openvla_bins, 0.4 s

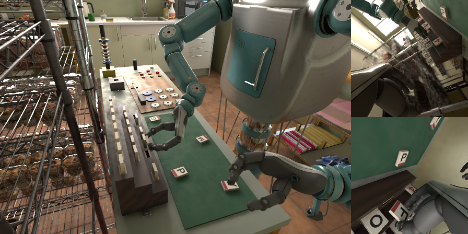R -73 74 614, -92 36 -13, 36 69 -63, 28, tips 14 23 124, 21 66 125, 4 66 126. L 121 130 354, -85 32 -41, 50 71 -50, 35, tips 15 -22 124, 21 -71 125, 4 -71 126. Base. Camera 501, 3 -85 -53

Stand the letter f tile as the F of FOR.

123 131 127 123 117 138 35 128 128 128 128 128 128 128 128 128 129 130 126 137 125 107 91 128 128 128 128 128 128 128 128 128 128 128 128
